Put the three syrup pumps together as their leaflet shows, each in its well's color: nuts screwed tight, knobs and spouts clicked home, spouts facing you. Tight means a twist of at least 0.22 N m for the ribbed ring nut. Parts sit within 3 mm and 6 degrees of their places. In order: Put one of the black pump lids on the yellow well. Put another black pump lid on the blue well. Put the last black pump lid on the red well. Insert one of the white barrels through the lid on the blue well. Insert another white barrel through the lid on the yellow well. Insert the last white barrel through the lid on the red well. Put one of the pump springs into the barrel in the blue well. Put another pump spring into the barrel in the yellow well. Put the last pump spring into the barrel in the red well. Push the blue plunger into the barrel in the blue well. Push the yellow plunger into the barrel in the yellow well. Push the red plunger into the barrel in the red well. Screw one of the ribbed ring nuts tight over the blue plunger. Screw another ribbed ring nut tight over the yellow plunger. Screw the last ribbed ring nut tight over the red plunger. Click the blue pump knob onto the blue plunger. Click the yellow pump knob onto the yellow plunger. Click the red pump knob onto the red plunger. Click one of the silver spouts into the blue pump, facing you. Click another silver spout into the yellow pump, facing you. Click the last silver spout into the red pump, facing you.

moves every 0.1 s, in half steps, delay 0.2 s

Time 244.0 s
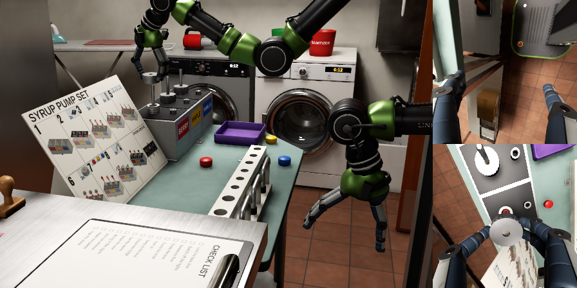C520 R445570599500600500588500452043t500470645i512530646m488531646e536551573 L560621455476597506593525475126t500575645i512426647m488426647e638545431

R510536500
R506540501
R504538501
R502538500
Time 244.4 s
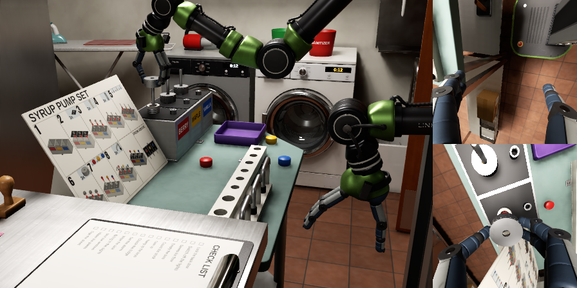C520 R446574599500600500588500452043t500470645i512530646m488531646e538553573 L560621455476597506593525475126t500575645i512426647m488426647e638545431

R500548500
R500558500
R500560500
R500554500
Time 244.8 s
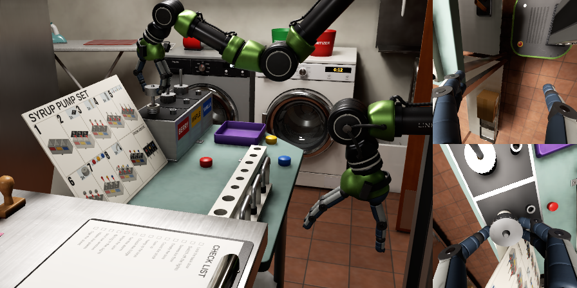C520 R446581599500600500588500452043t500470645i512530646m488531646e540554572 L560621455476597506593525475126t500575645i512426647m488426647e638545431

R502542500
R502532500
hold
hold
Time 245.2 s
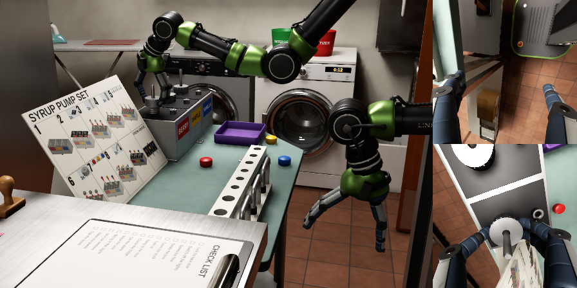C520 R446589599500600500588500452043t500470645i512530646m488531646e542556572 L560621455475597506593525475126t500575645i512426647m488426647e638545431

hold
hold
R502504498500546500500t500516496i500485496m500486497
R502504500500592500500t500514497i500487497m500487497
R504504501500632500500t500513497m500488497
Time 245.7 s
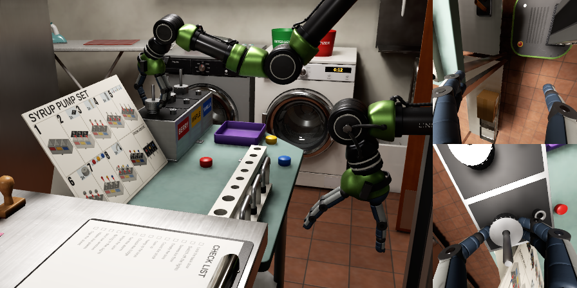C520 R446590599500600500588500452043t500470645i512530646m488531646e542557572 L560621455475597506593525475126t500575645i512426647m488426647e638545431

R504504501500648498500i500488497
R504502501502656498500m500489498
R504500501502658498500t500515497
R506500501502658500500
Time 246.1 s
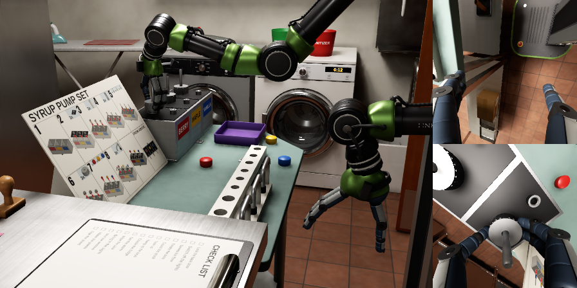C520 R446591599500600499550499413043t500469645i512529646m488530646e538553570 L560621455476597506594525475126t500575645i512426647m488426647e638545431

R506500501502650498500t500512497i500491498m500492498
R506498501502612498500t500504499i500497499m500497499
R506498501503560496500t500499500i500501500m500501500
R504498501502484498500t500497500i500501500m500501500
